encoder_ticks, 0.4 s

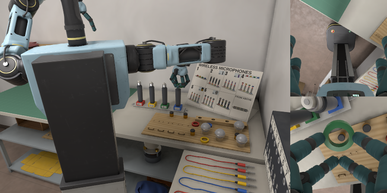R joints 84 94 -93 106 -92 70 -26, 421 -472 986, 19 4 -98, -77 -61 -17, 34, tips 18 -25 131, 19 26 131, -19 8 126, -19 -7 126. L joints 144 -1 -129 50 -28 104 -51, 482 38 1338, 0 0 -100, 0 -100 0, 112, tips 19 66 131, 19 -66 131, -19 -66 131, -19 66 131. Torso joints 765. Base. Camera -713 -133 1441, 91 -11 -40, -14 -99 -6
3003,3123,991,3255,999,2844,1751,34,18,-25,131,19,26,131,-19,8,126,-19,-7,126,3686,2040,586,2616,1731,3226,1463,112,19,66,131,19,-66,131,-19,-66,131,-19,66,131,765,0,0,2048

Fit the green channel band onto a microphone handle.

3000,2941,1024,3156,986,2831,1814,20,18,-12,127,19,6,125,-19,7,126,-19,-7,126,3687,2040,586,2617,1731,3226,1464,112,19,66,131,19,-66,131,-19,-66,131,-19,66,131,765,0,0,2048
